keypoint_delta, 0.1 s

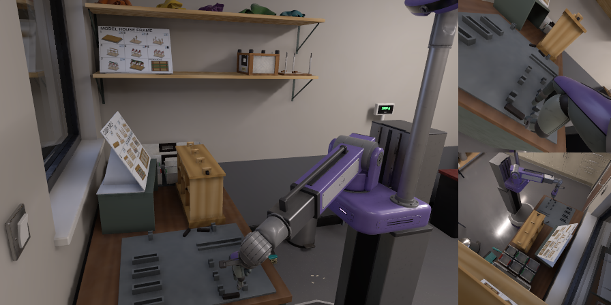R 46 688 793, 0 100 0, -22 0 98, 10, tips 15 27 122, 15 68 123, 6 36 87, -9 32 78, -18 32 70. Base. Camera 757, 1 31 95, 100 -3 0

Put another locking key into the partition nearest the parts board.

R501511498499500503501500494t500500500i500501500m500500500r500500499l501500500 B500500500
